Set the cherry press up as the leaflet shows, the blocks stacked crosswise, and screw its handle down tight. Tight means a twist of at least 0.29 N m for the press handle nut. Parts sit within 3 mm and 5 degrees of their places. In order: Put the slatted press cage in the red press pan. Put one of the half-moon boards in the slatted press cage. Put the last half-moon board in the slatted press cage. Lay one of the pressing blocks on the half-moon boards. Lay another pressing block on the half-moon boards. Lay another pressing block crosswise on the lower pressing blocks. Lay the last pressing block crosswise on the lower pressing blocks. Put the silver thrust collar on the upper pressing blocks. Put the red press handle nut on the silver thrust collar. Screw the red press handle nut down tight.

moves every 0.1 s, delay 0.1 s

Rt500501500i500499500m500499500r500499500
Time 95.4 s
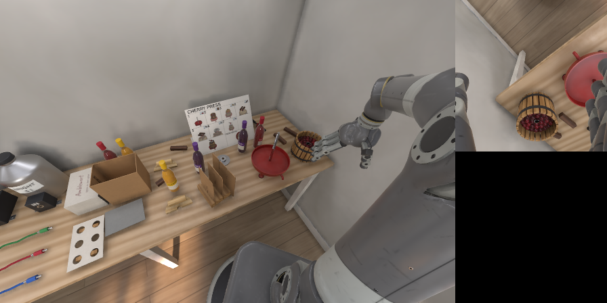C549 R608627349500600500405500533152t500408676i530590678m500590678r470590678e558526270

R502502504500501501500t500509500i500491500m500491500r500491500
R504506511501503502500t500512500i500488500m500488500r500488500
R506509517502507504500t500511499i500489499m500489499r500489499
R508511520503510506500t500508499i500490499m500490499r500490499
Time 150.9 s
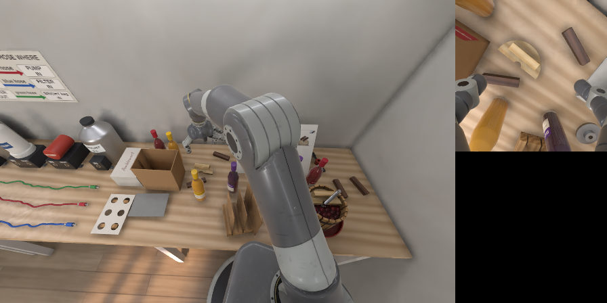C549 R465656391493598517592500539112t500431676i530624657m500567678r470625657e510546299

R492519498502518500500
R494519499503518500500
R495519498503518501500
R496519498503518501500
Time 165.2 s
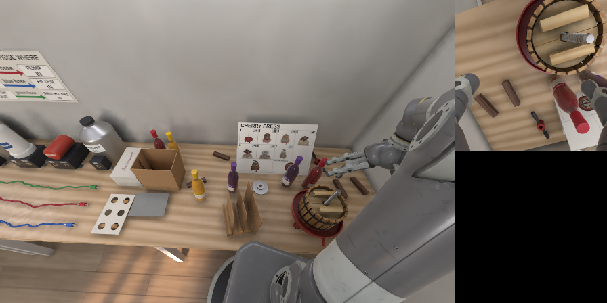C549 R629635331494599490410499544131t500422676i530624657m500576678r470624657e563529277

R542514526506515496500
R542516526506515496500
R541518526506515495500
R541520525505515495500
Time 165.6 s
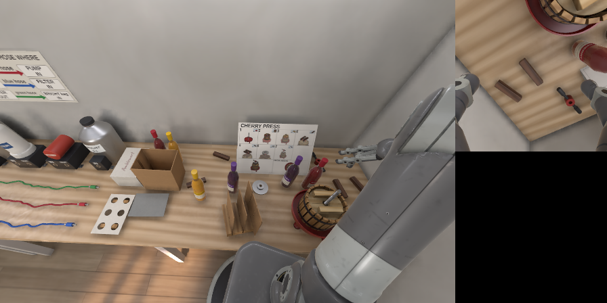C549 R647641342498600498423499564131t500422676i530624657m500576678r470624657e573537289

R539522524505515495500
R539525524505515495500e517524525
R536528523505515494500
R534532523504515494500
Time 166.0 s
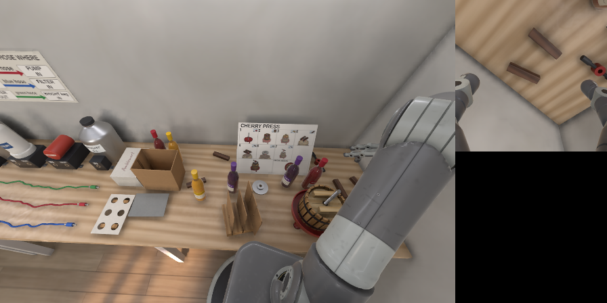C549 R666654354506600504442500582131t500422676i530624657m500576678r470624657e583549301

R532535521504515494500
R529539518504515493500
R524543515503515493500
R518545512503515494500
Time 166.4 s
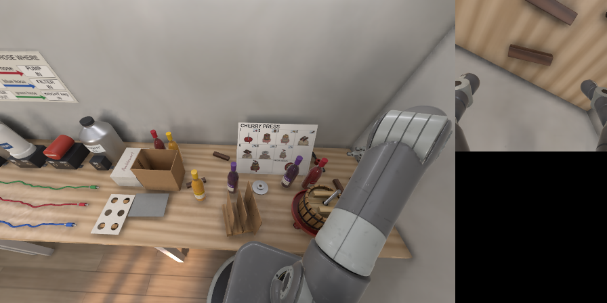C549 R677669361513599505461501592131t500422676i530624657m500576678r470624657e589563311

R512545509503511495500
R507543505502507496500
R503537502501504497500e501519512
R501530501
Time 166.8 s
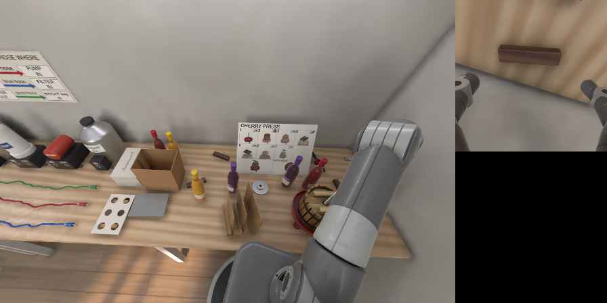C549 R681687363519598505473500596131t500422676i530624657m500576678r470624657e592573317

R500522501
R500515500
R499508500
R499502500
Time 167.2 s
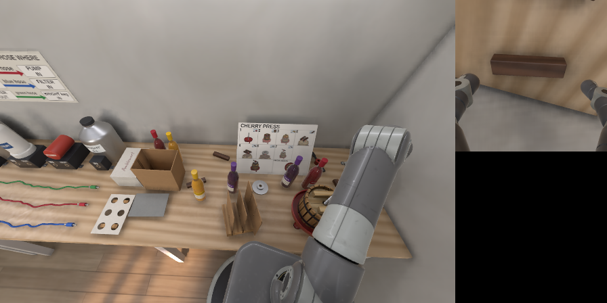C549 R681694363519598505473500596131t500422676i530624657m500576678r470624657e593577318

hold
hold
R500504499t500505500m500497500
R500507499t500506500m500496500
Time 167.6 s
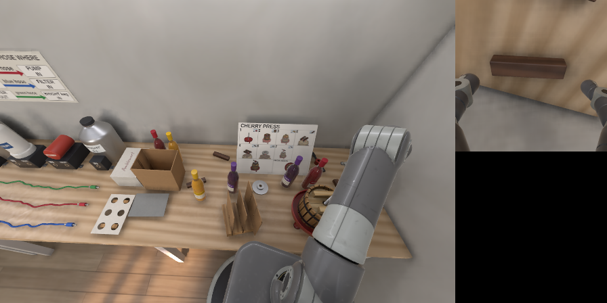C549 R681695363520598505473500596130t500422676i530624657m500575678r470624657e593577318

R499511499m500496500
R499512499m500496500
R500513499t500502500m500496500
R501512499m500495500
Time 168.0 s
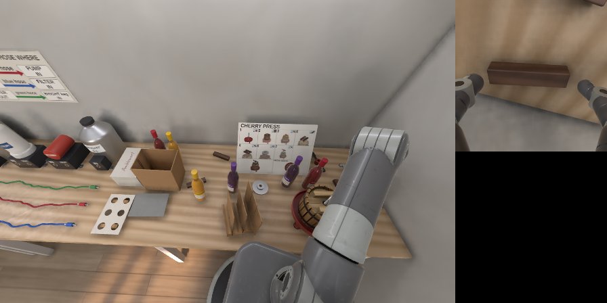C549 R681701363519598505473500596119t500428676i530624657m500570678r470624657e594580319

R500510499t500503500m500495500
R500506500t500503500m500495500
Rt500503500m500495500
Rt500503500m500495500
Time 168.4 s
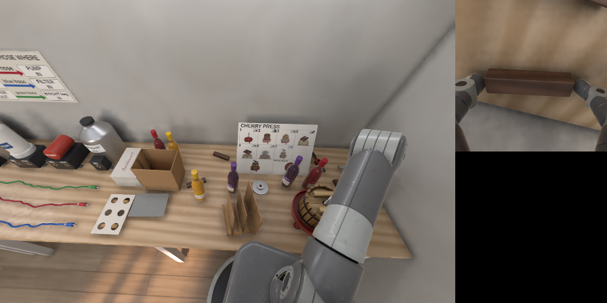C549 R681703363520598505473500596110t500430676i530624657m500564678r470624657e595581319

Rt500504500m500495500
Rt500504500m500495500
Rm500493500r500499501
R500500500t500512501i500495504m500480500r500494505
Rt500521501i500493506m500467498r500493506
Rt500523500i500492506m500465496r500492506
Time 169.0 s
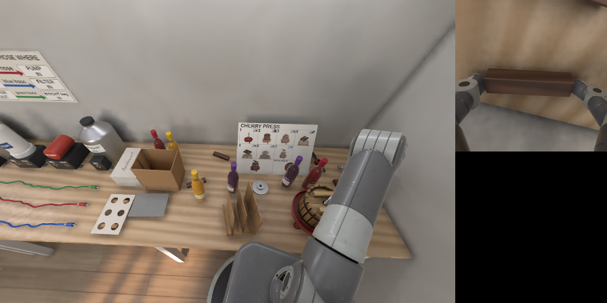C549 R681703363520598505473500596104t500432676i530621660m500560678r470620661e595581319

R500499500t500526499i500492506m500463495r500492506
R500491500i500492506r500492506
R500481500i500492505r500492505
R500468500i500492505r500492505
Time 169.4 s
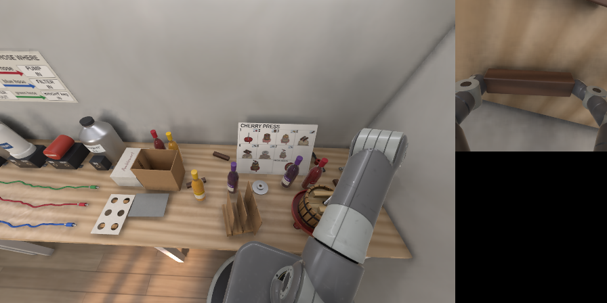C549 R681699363520598505473500596103t500433676i530611668m500560678r470611668e594579319

R500459499i500492505r500492505
R500453499i500492505r500492505e488477493
R499449499500501500500i500492505r500492505e487477493
R496448499e486475490
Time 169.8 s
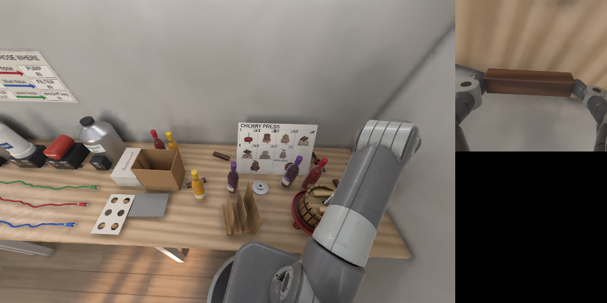C549 R681679362520598506473500596103t500433676i530601674m500560678r470601674e589568315

R492448496500500500500e485474488
R487451491e482471486
R480454488e478469484
R474458484499502501500
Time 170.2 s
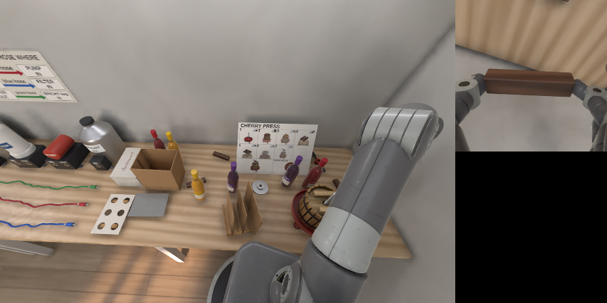C549 R674655358521598506473499596103t500433676i530598675m500560678r470598675e581555309

R469463481499503501500
R464469478499505500500
R461475476499507500500
R458480475499507501500
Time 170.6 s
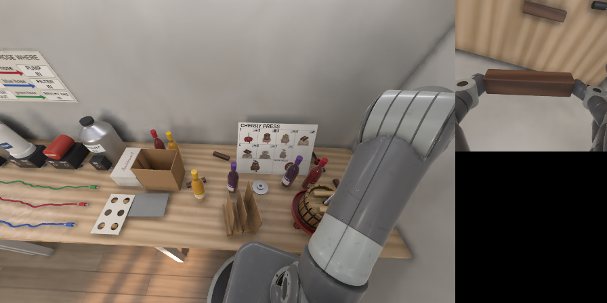C549 R660643350521598505480499598103t500433676i530598675m500560678r470598675e567540298

R457483474499507501500
R457486473499508501500
R455490472499508501500
R455494472498507501500
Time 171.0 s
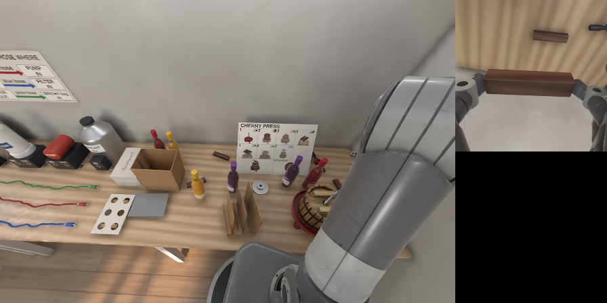C549 R641637338521598503491499600103t500433676i530598675m500560678r470598675e554529282

R455497473498507501500
R455502473499506501500
R457508474499504501500
R463517478
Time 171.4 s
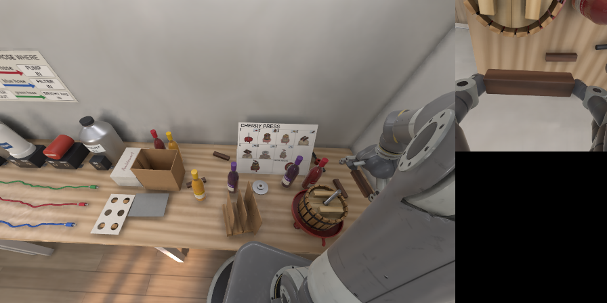C549 R622637326521598501499499600103t500433676i530598675m500560678r470598675e550523260

R469523483
R475525489
R481522494
R488518498
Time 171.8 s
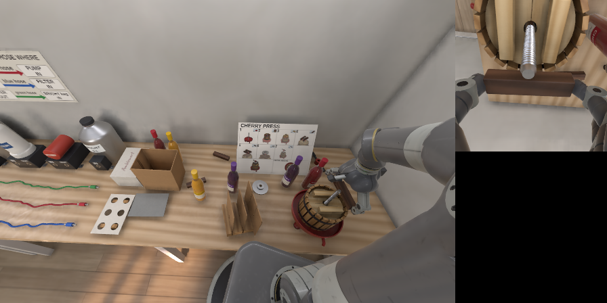C549 R611648321521598500500500600103t500433676i530598675m500560678r470598675e550522255

R494514499500501500500
R498507499
hold
hold
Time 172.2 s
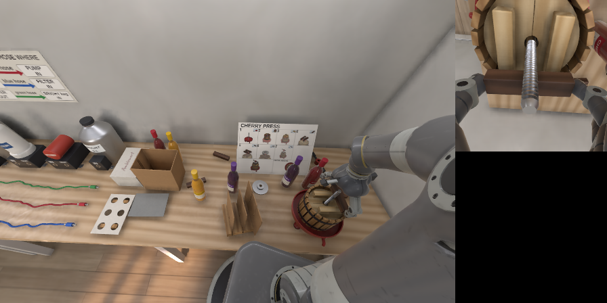C549 R609651321521598500500500600103t500433676i530598675m500560678r470598675e549523258

R498502500500500501500
R496504501
R496506501500500501500
R497506500
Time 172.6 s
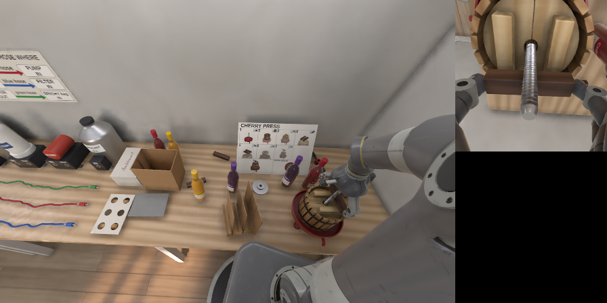C549 R608653321520598500501500600103t500433676i530598675m500560678r470598675e549523259

R499505500
R500503500
hold
hold
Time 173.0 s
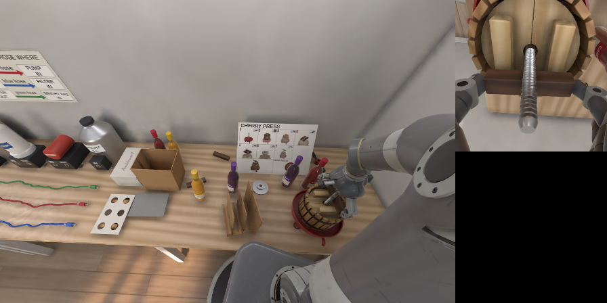C549 R608655321520598500501500600103t500433676i530598675m500560678r470598675e549523260

hold
Rt500513501m500481500
Rt500499500m500500501
Rt500499500m500501500
Rt500498500m500502500
Rt500497501m500503500
Rt500490501i500508496m500512500r500508496
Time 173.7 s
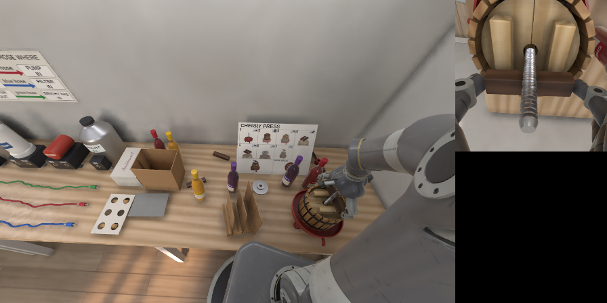C549 R608655321520598500501500600109t500431675i530598675m500563678r470598675e549523260

Rt500487501i500515491m500514500r500515491
Rt500491500i500514491r500519487
Rt500498499i500511492r500516488
Rt500502499i500511491r500512491
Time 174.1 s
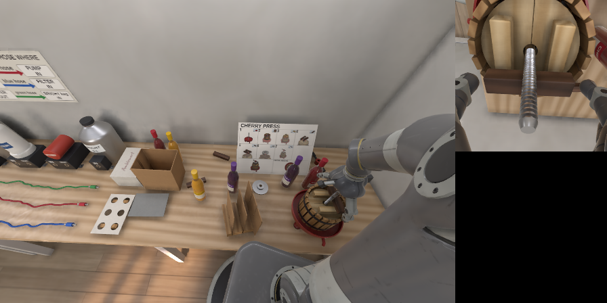C549 R608655321520598500501500600134t500419676i530612667m500576679r470614666e549523260

Rt500502500i500511491r500508494
hold
Ri500505496r500502498
hold
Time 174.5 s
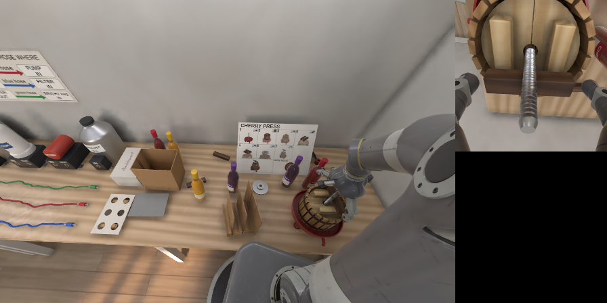C549 R608655321520598500501500600132t500421676i530624658m500577678r470623659e549523260

R500495500
R500485500r500503497
R501474501
R503464502
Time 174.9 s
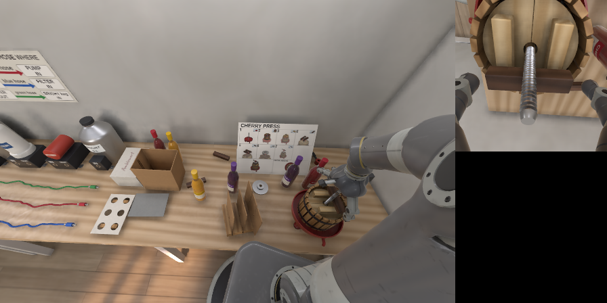C549 R608650321520598500500500600132t500421676i530625657m500577678r470622659e550522254

R506464505499503500500
R510471508499507501500
R513482511500511501500
R514490511500515501500
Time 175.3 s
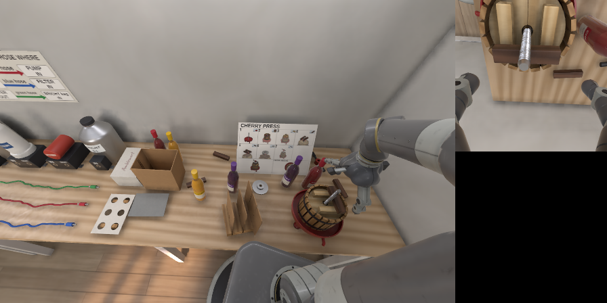C549 R611636324519598499507500600132t500421676i530625657m500577678r470622659e551522252

R514496510500518501500
R513500511500518501500e492504535
R513503512500518501500e492506537
R513504512500518501500e495507535
